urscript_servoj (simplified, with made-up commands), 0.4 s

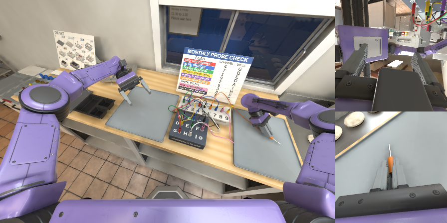R joints 105 48 33 69 -40 -128 19, 421 -556 25, -64 -50 -57, -62 79 0, 11. L joints 105 23 51 50 65 -150 117, 511 130 220, -72 -61 -33, 60 -79 14, 94. Torso joints 825. Base. Head 0 52. Camera 126 0 595, 62 0 -78, 0 -100 0
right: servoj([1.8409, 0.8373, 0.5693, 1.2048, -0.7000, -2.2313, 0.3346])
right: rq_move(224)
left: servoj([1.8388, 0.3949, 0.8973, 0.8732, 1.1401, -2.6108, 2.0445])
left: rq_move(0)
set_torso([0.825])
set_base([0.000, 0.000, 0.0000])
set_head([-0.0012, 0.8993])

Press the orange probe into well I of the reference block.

right: servoj([2.1937, 0.8149, 0.3684, 1.5581, -0.6319, -2.3020, 0.8652])
right: rq_move(255)
left: servoj([1.8392, 0.3966, 0.8979, 0.8734, 1.1423, -2.6141, 2.0470])
set_base([0.000, 0.000, 0.0002])
set_head([-0.0010, 0.8970])
